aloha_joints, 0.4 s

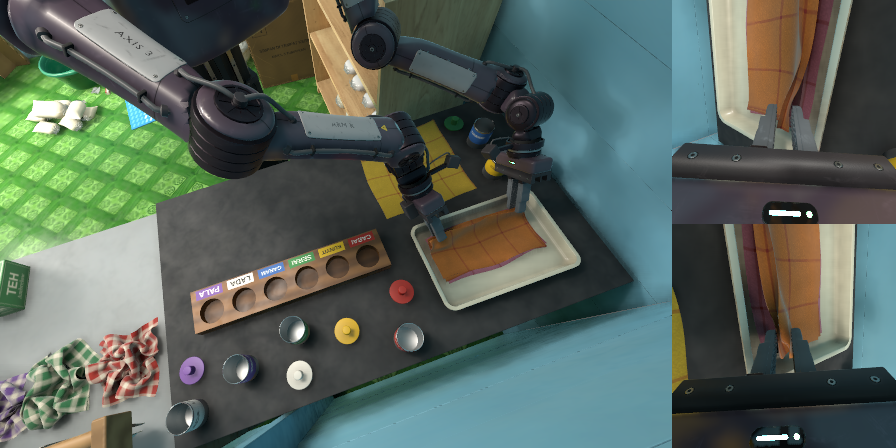R joints 64 -13 -116 53 -41 -47 80, 548 111 44, 65 -2 -76, 72 -32 62, 16. L joints 24 1 36 57 -44 -56 -110, 630 291 46, 51 -36 -78, -72 32 -61, 16. Torso joints 815. Base. Camera 621 -205 693, -36 23 -91, 68 73 -8
[0.424, 0.020, 0.623, 1.000, -0.765, -0.972, -1.928, 0.14, 1.119, -0.219, -2.022, 0.928, -0.723, -0.815, 1.388, 0.15, 0.815, 0.000, 0.000, 0.000]

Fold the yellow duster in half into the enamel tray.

[0.405, -0.004, 0.662, 1.099, -0.846, -1.040, -1.866, 0.17, 1.143, -0.197, -1.967, 1.011, -0.798, -0.865, 1.422, 0.18, 0.815, 0.000, 0.000, 0.000]
